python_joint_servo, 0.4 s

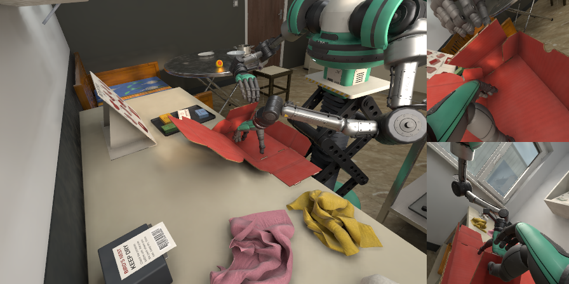R joints 24 54 -39 118 114 -45 -66, 367 -31 947, 6 58 -81, 7 81 58, 37, tips 14 21 124, 21 73 125, 4 73 125, -12 74 122, -27 75 110. L joints 21 33 -32 106 59 -69 -38, 423 80 815, 2 -2 -100, -31 95 -2, 96, tips 16 9 123, 21 -104 125, 4 -107 125, -13 -107 122, -28 -105 102. Torso joints 288. Base. Camera 717 743 1298, -18 -82 -54, -96 26 -8
right.servo_j([0.420, 0.939, -0.681, 2.058, 1.988, -0.781, -1.149])
right.gripper.move(0.037)
right.move_thumb(0.014, 0.021, 0.124)
right.move_index(0.021, 0.073, 0.125)
right.move_middle(0.004, 0.073, 0.125)
right.move_ring(-0.012, 0.074, 0.122)
right.move_little(-0.027, 0.075, 0.110)
left.servo_j([0.365, 0.570, -0.565, 1.845, 1.029, -1.206, -0.664])
left.gripper.move(0.096)
left.move_thumb(0.016, 0.009, 0.123)
left.move_index(0.021, -0.104, 0.125)
left.move_middle(0.004, -0.107, 0.125)
left.move_ring(-0.013, -0.107, 0.122)
left.move_little(-0.028, -0.105, 0.102)
torso.move(0.288)
base.move(0.000, 0.000, 0.000)

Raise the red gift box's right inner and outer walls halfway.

right.servo_j([0.696, 0.938, -0.742, 2.000, 1.856, -0.989, -0.902])
right.gripper.move(0.087)
right.move_thumb(0.016, -0.009, 0.123)
right.move_index(0.021, 0.096, 0.126)
right.move_middle(0.004, 0.096, 0.126)
right.move_ring(-0.012, 0.096, 0.122)
right.move_little(-0.028, 0.097, 0.106)
left.servo_j([0.372, 0.558, -0.582, 1.814, 1.010, -1.210, -0.659])
left.move_thumb(0.018, 0.007, 0.123)
left.move_index(0.021, -0.106, 0.125)
left.move_middle(0.002, -0.110, 0.126)
left.move_little(-0.028, -0.104, 0.102)
